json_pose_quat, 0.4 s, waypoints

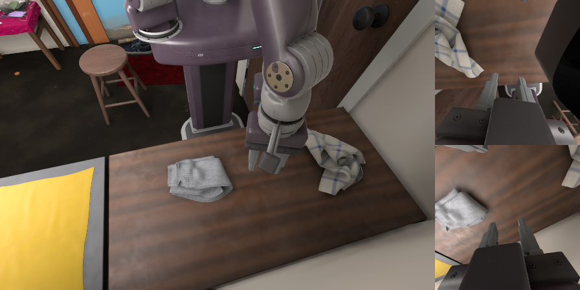R 474 -32 255, 13 -1 -99, 40 92 4, 40. L 362 33 243, 7 9 -99, -32 -94 -11, 37. Base. Camera 626 -180 643, -49 14 -86, 25 97 2
{"right": {"position": [0.474, -0.032, 0.255], "rotation": [0.063, 0.204, 0.977, 0.008], "gripper": 0.040}, "left": {"position": [0.362, 0.033, 0.243], "rotation": [0.051, -0.985, 0.165, -0.029], "gripper": 0.037}, "base": [0.000, 0.000, 0.000]}

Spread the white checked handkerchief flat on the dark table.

{"right": {"position": [0.523, 0.122, 0.236], "rotation": [0.088, -0.009, 0.996, 0.019]}, "left": {"position": [0.348, 0.123, 0.235], "rotation": [0.003, -0.995, 0.098, -0.001], "gripper": 0.041}}
